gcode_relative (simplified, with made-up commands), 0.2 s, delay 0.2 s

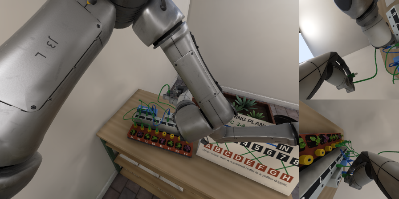R 622 -93 158, 77 6 -63, 0 100 10, 0, tips 17 42 133, 17 64 135, 7 49 68, -11 47 60. L 566 -17 377, 68 69 -26, -72 69 -3, 0, tips 18 -40 122, 20 -60 123, 7 -49 67, -11 -47 60. Base. Head 8 42. Camera 141 9 716, 73 10 -67, 13 -99 0

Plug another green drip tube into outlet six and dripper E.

T1 G91 G1 X-0.7 Y0.0 Z-1.6 A-0.4 B0.4 C-0.4 S0.0
T2 G91 G1 X0.5 Y1.1 Z-1.6 A0.0 B-0.1 C0.4 S0.4
T2 M100 (thumb) -2.0 11.0 7.0
T2 M100 (index) -3.1 -10.0 8.0
T2 M100 (middle) 0.0 0.0 -1.1
T2 M100 (ring) 0.0 0.0 -1.1
